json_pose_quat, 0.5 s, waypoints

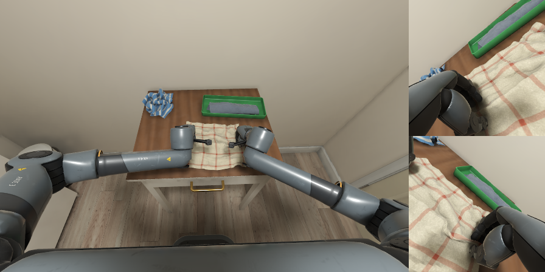R 533 -175 815, 3 0 -100, 100 0 3, 8, tips 18 39 121, 25 63 123, 6 64 123, -14 62 121. L 543 46 817, 2 0 -100, -100 -1 -2, 28, tips 17 -25 123, 26 -69 124, 6 -69 124, -15 -69 121. Base. Head -2 54. Camera 122 -2 1440, 59 -2 -81, -3 -100 0
{"right": {"position": [0.533, -0.175, 0.815], "rotation": [0.011, 0.709, 0.705, 0.011], "gripper": 0.008, "thumb": [0.018, 0.039, 0.121], "index": [0.025, 0.063, 0.123], "middle": [0.006, 0.064, 0.123], "ring": [-0.014, 0.062, 0.121]}, "left": {"position": [0.543, 0.046, 0.817], "rotation": [0.008, -0.710, 0.705, -0.008], "gripper": 0.028, "thumb": [0.017, -0.025, 0.123], "index": [0.026, -0.069, 0.124], "middle": [0.006, -0.069, 0.124], "ring": [-0.015, -0.069, 0.121]}, "base": [0.000, 0.000, 0.000], "head": [-0.029, 0.942]}

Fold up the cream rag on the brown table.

{"right": {"position": [0.532, -0.175, 0.810], "gripper": 0.017, "thumb": [0.017, 0.032, 0.123], "index": [0.025, 0.065, 0.125]}, "left": {"position": [0.543, 0.046, 0.813], "rotation": [0.013, -0.710, 0.704, -0.010], "gripper": 0.012, "thumb": [0.017, -0.035, 0.122], "index": [0.026, -0.064, 0.123], "middle": [0.006, -0.065, 0.123], "ring": [-0.014, -0.063, 0.121]}, "head": [-0.031, 0.943]}
